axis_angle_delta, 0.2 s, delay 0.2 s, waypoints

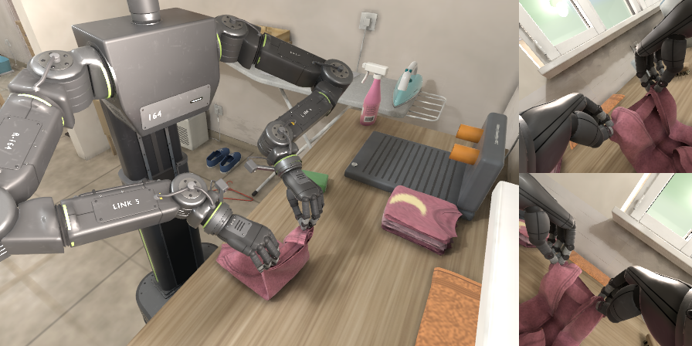R 500 -66 130, 31 25 -92, 89 25 38, 0, tips 15 36 103, 18 49 106, 4 48 106, -10 42 103, -24 43 92. L 492 50 130, 35 -21 -92, -92 13 -38, 0, tips 13 -39 102, 18 -48 105, 3 -47 105, -10 -43 102, -23 -45 92. Base. Camera 769 -354 647, -56 55 -62, 70 71 0

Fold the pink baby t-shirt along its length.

right position: -0.6 0.0 -0.1; rotation: 0.41 -0.91 0.09 0.1; thumb: 0.0 1.2 -0.5; index: -0.1 -1.1 -0.4; middle: 0.0 -0.6 -0.2; ring: 0.0 0.0 0.0; little: 0.0 0.1 0.0
left position: -0.6 -0.1 -0.2; thumb: 0.1 -1.1 -0.5; index: -0.2 0.9 -0.4; middle: 0.0 0.2 -0.1; ring: 0.0 0.0 0.0; little: 0.0 0.0 0.0
base: 0.0 0.0 0.0
